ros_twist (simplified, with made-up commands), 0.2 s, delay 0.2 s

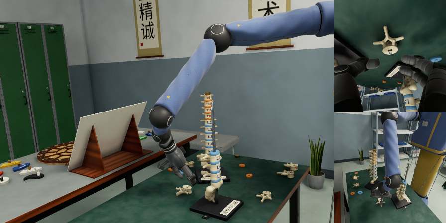R 744 50 60, -23 -40 -88, 74 -66 11, 48, tips 0 -36 159, 15 35 160, -15 34 160. Base. Camera 304 1236 596, 39 -90 -18, -92 -38 -7

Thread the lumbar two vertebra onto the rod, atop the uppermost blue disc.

twist: {linear: {x: -0.001, y: -0.001, z: -0.003}, angular: {x: 0.01, y: 0.02, z: 0.02}}
gripper: {position: 0.048}
thumb: {thumb_x: 0.000, thumb_y: 0.000, thumb_z: 0.000}
index: {index_x: 0.000, index_y: 0.000, index_z: 0.000}
middle: {middle_x: 0.000, middle_y: 0.000, middle_z: 0.000}
cmd_vel: {linear: {x: 0.000, y: 0.000}, angular: {z: 0.00}}
